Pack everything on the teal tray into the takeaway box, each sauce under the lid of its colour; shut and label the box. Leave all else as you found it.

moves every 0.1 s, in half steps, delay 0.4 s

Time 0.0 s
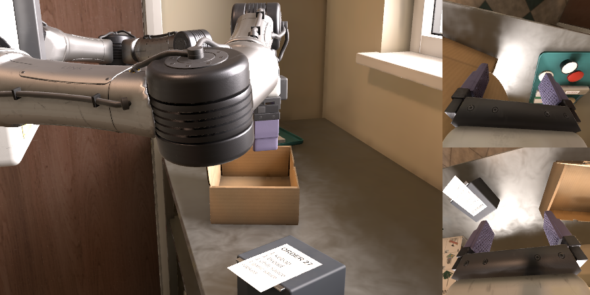C519 R513566454500600500480500598094e494532375 L482585562500600500480500598094e424549619

hold
R500496500 L500496500
R500486500e500486500 L500486500e500486500
R500472500e500472500 L500474500e500472500
R500460500e500462500 L500462500e500462500
R500452500e500458500 L500452500e500458500
R500450500e500454500 L500448500e500454500
R500452500e500454500 L500452500e500454500
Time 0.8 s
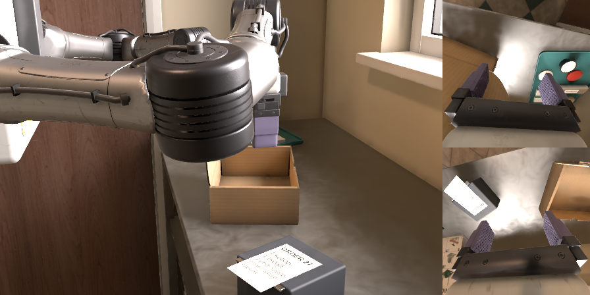C519 R513563454500600500480500598094e494530375 L482583562500600500480500598094e424548619

R500454500e500454500 L500454500e500456500
R500458500e500456500 L500458500e500456500
R500460500e500458500 L500460500e500458500
R500462500e500460500 L500460500e500460500
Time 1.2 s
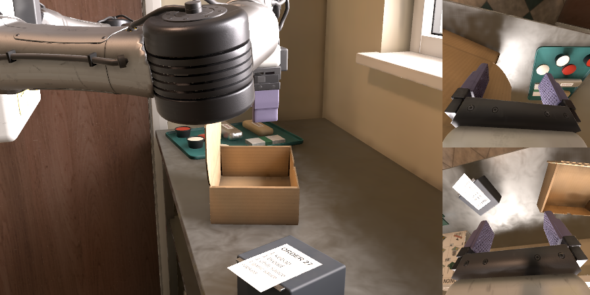C519 R513553454500600500480500598094e494521376 L482572562500600500480500598094e424539619

R500460500e500460500 L500460500e500460500
R500458500e500460500 L500460500e500458500
R500458500e500458500 L500458500e500458500
R500462500e500460500 L500460500e500460500
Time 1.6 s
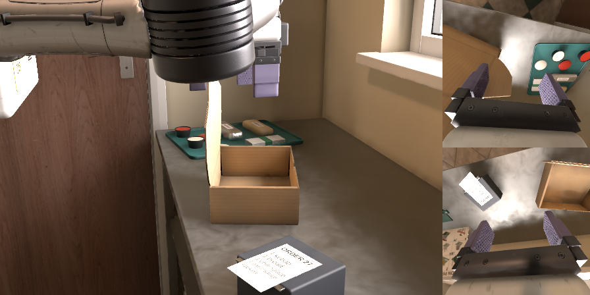C519 R513543454500600500480500598094e494511376 L482563562500600500480500598094e424529619

R500466500e500462500 L500466500e500462500
R500474500e500468500 L500474500e497466499
R500486500e500482500 L500486500e499482498
Le500494500
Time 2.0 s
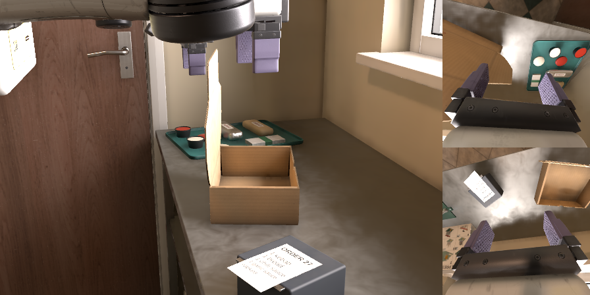C519 R513534454500600500480500598094e494502376 L482553563500600500480500598094e424520619

hold
hold
hold
R506504478500484500460 L475500533
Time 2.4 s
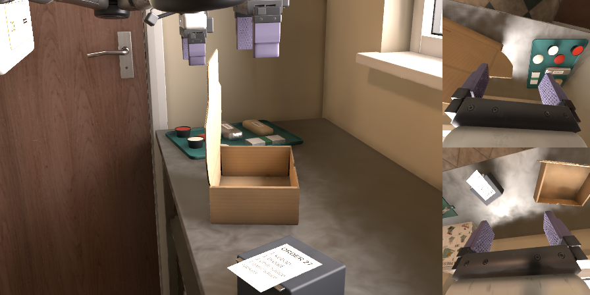C519 R513530454500600500480500598094e494496375 L482549562500600500480500598094e424513619

R508512458500468500460 L450500565
R507520468500464500460 L438500576
R511524487500462500500 L445500572
R514522501500462500460 L468498544
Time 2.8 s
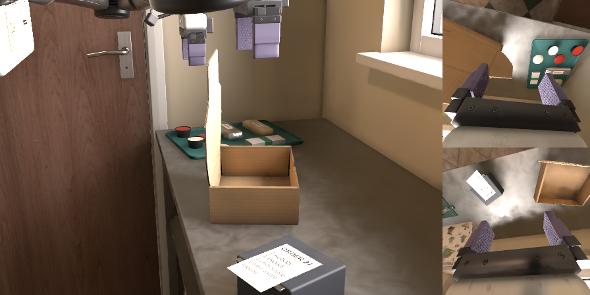C519 R513530454500600500478500598094e494496375 L481549563500600500480500598094e424513619

R511518507500464500460
R509516511500464500500
R508516514500462500500 L502500499
R507518517500462500500
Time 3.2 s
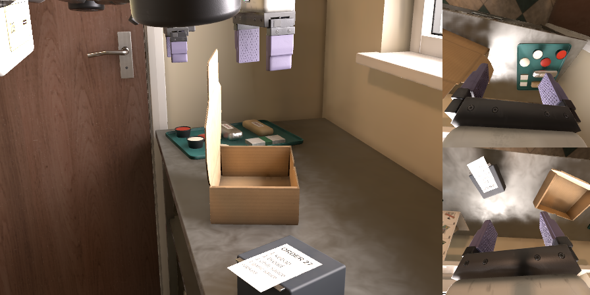C519 R515534448500600500452500588076e491498370 L469549579500600500480500598094e405508625

R511520519499464498500e509500515
R512522521499464498500
R511522522500462500500
R508524521500462500500
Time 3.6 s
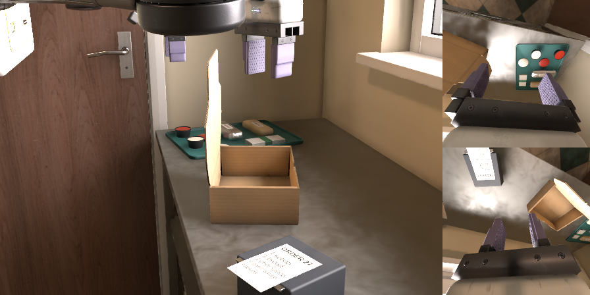C519 R517538450500600500429500570041e492501373 L469549579500600500480500598094e402508626

R509524523500464500500
R510524520500464500500
R508524521500462500500
R505526520500462500500
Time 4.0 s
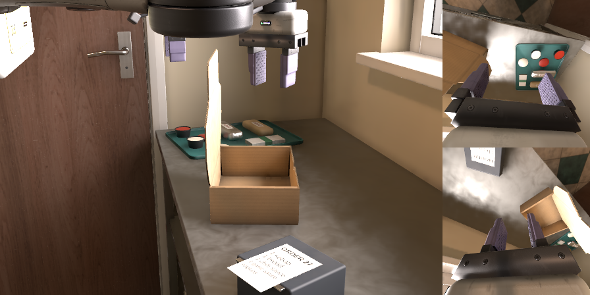C519 R520543455500600500412500547041e495502377 L469549579500600500480500598094e402508626

R505528520500464500500
R505528520500464500500
R505528520500462500500
R504530519502462499500
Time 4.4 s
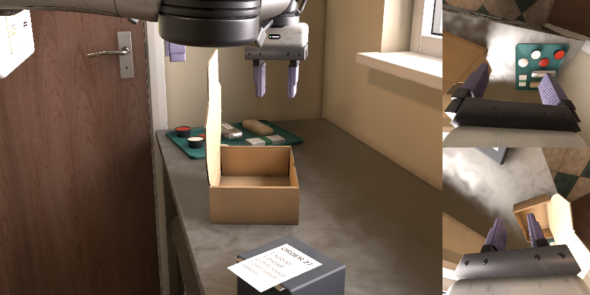C519 R521549460500600500402500520041e497505381 L469549579500600500480500598094e402508626

R503530517502464499500
R501532518500464500500e505506520
R500532519500462500500
R501532518500464500500
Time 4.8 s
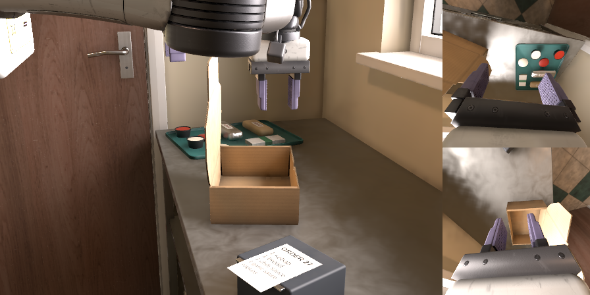C519 R523555464500600500400500491041e498508386 L469549579500600500480500598094e402508626

R499532517500464500500
R499530517500462500500
R501532518500462500500
R501532518502464499500
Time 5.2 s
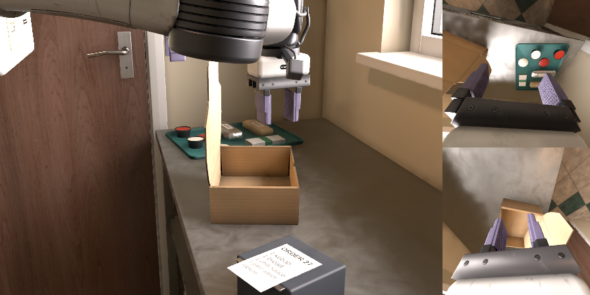C519 R523562468500600500407500464041e499510390 L469549579500600500480500598094e402507626

R500532516502464499500
R500532516500462500500
R500532519500462500500
R501532518500464500500
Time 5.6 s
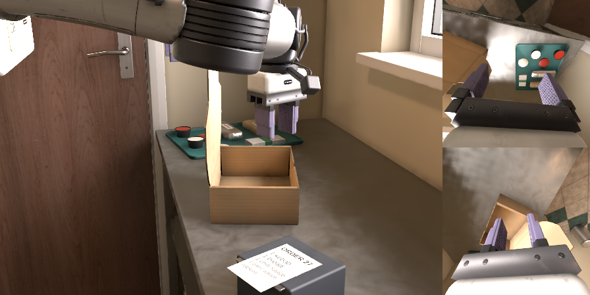C519 R523569472500600500421500439041e500513394 L469549579500600500480500598094e402508626

R500532516500464500500
R500532516500464500500
R500532519501464497500e502506520
R500532519501462497500
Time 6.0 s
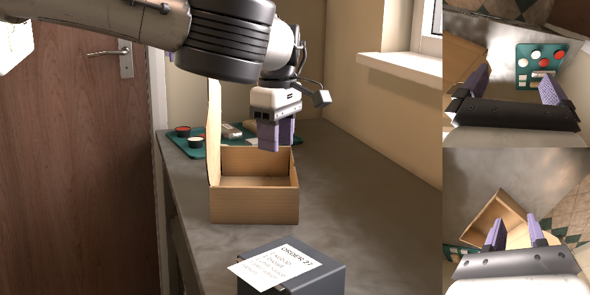C519 R523576476500600500442500419041e500517398 L469549579500600500480500598094e402508626

R500530516500462500500
R500532516500464500500
R500530516500466500500
R499518510500478500500
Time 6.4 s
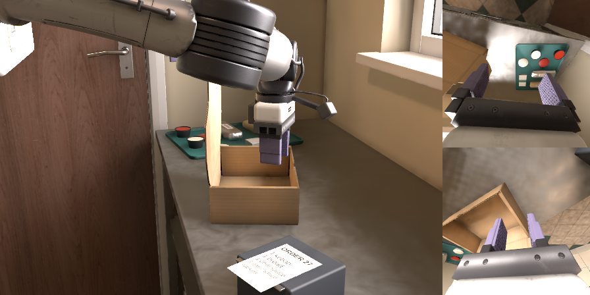C519 R523583479500600500463500407041e500519403 L469549579500600500480500598094e402508626

hold
hold
hold
hold
